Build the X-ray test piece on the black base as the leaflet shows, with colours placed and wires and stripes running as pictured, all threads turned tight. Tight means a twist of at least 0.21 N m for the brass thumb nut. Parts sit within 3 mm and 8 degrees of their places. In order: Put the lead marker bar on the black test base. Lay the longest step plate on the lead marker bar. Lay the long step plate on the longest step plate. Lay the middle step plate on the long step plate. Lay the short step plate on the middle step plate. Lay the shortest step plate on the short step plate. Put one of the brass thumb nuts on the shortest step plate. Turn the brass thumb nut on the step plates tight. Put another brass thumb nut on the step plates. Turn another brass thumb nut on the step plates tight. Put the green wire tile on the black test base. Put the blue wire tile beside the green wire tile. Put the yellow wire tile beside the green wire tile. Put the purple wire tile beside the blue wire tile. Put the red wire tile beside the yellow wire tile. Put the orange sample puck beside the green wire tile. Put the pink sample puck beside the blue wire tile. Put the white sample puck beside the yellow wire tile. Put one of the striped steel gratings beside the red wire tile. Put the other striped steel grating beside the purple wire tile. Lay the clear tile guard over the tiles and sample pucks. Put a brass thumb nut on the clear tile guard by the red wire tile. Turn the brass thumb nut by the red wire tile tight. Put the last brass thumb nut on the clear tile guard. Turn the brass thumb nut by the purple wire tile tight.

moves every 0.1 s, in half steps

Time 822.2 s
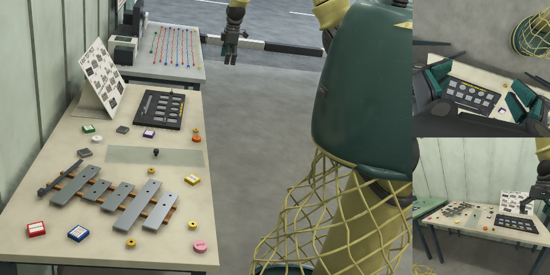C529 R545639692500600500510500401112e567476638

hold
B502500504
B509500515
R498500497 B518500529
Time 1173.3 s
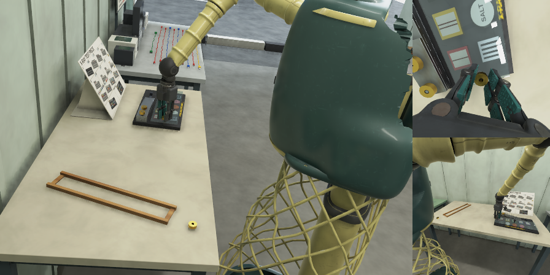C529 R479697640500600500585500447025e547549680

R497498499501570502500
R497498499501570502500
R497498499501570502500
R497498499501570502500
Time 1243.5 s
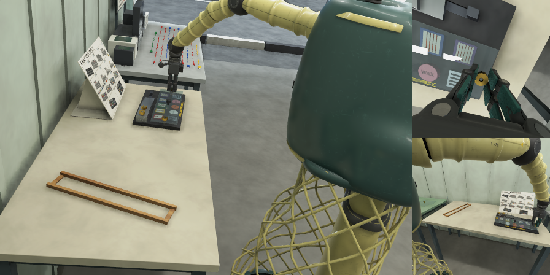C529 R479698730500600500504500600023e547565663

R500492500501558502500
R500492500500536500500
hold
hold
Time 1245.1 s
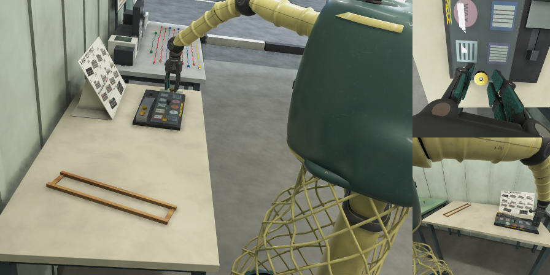C529 R479697730500600501401500514039e555566672

R502500499500398500500
R501498497502398499500
R501498497501398497500
R499498498499398498500
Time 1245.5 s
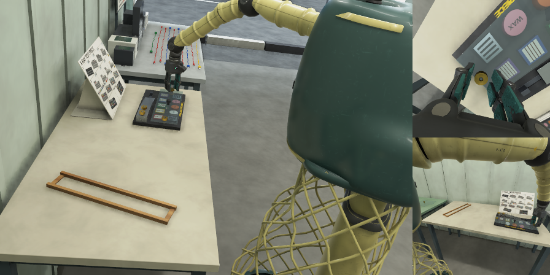C529 R479697730500600501419501441039e559567675

R500500500499398498500
R503500501500398500500e527512522
R501500497500396500500
R499498498500396500500
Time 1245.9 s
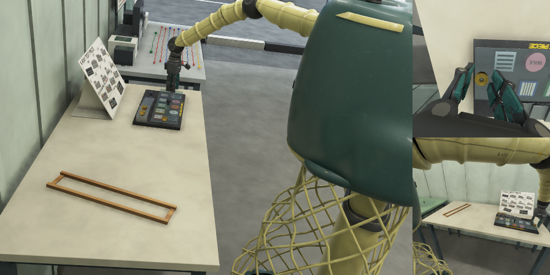C529 R479697730500600501484501401039e564570679

R499498498499398498500
R502500499499398498500
R502500499500398500500
R499498498500398500500e519514514
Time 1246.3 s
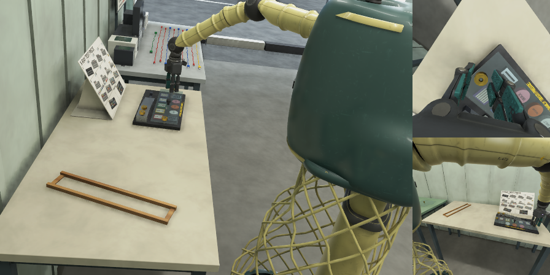C529 R479697730500600501557501418039e567573681

R499498498500398500500
R502500499499398498500
R499498498499398498500
R499500498500398500500
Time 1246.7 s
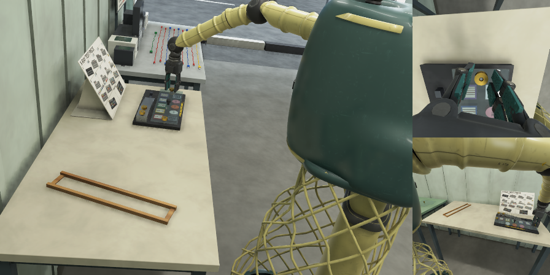C529 R479697730500600501598500481039e570576683

R502500499500398500500
R502498499500398500500e517514510
R499498498500400500500
R499500498500422500500
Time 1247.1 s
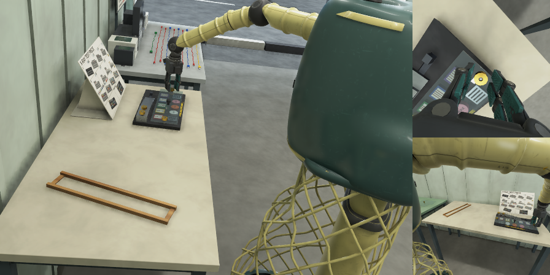C529 R479697730500600501585500552039e573578685

R501500497500450500500
R499498498500474500500
hold
R502498499
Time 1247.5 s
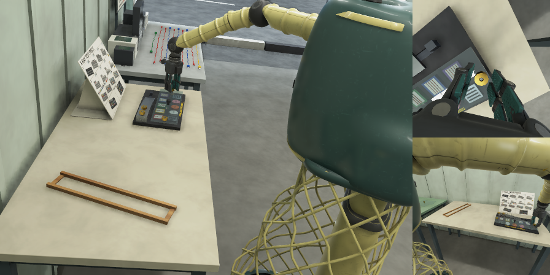C529 R479697730500600501575500566039e573579685

R502498499
R499498498500502500476
R499498498500512500500
R501500497500526500500
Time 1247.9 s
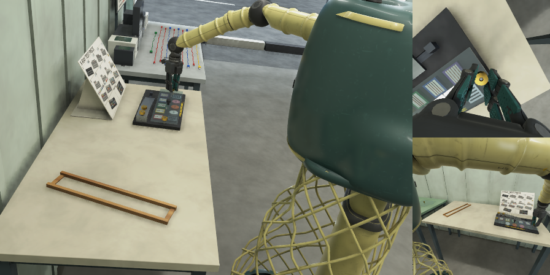C529 R479697730500600501579500561023e573579685

R501500497500542500500
R501500497500554500500
R501500497500562500500
R501500497500568500500
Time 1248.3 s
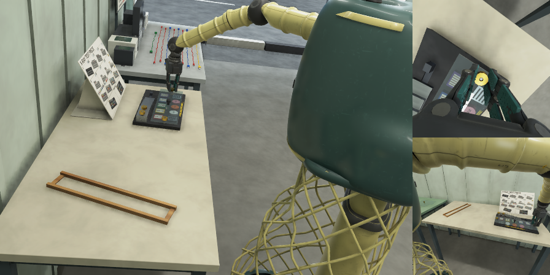C529 R479697730500600500597500523023e572577685

R501498497500570500500
R501498497501570502500
R501498497501570502500
R502498499500570500500
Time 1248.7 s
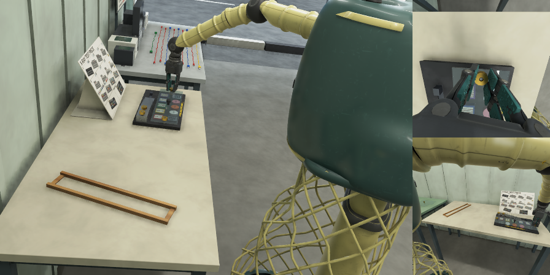C529 R479697730500600501596500471023e570575683

R499498498500568500500
R499498498500568500500
R499498498500570500500
R502498499501570502500
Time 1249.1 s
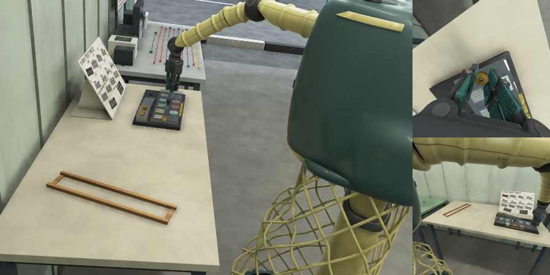C529 R479697730500600500568500427023e567573681

R502498499501570502500
R500498500500570500500
R499498498500570500500
R499498498502570499500
